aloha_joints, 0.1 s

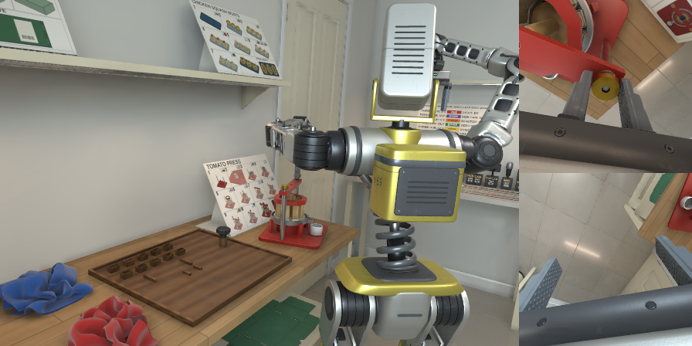R joints -22 142 53 83 -42 108 -144, 378 -244 518, 0 0 -100, 0 100 0, 110. L joints 91 13 -84 41 -93 95 106, 606 151 221, 0 -1 -100, 98 -21 0, 31. Torso joints 466. Base. Camera -881 429 522, 98 -8 -20, -7 -100 4
[1.589, 0.228, -1.468, 0.721, -1.630, 1.656, 1.852, 0.28, -0.380, 2.486, 0.922, 1.457, -0.736, 1.884, -2.515, 1.00, 0.466, 0.000, 0.000, 0.000]

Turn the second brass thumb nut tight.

[1.590, 0.226, -1.469, 0.719, -1.630, 1.657, 1.848, 0.15, -0.380, 2.485, 0.922, 1.458, -0.735, 1.884, -2.514, 1.00, 0.466, 0.000, 0.000, 0.000]
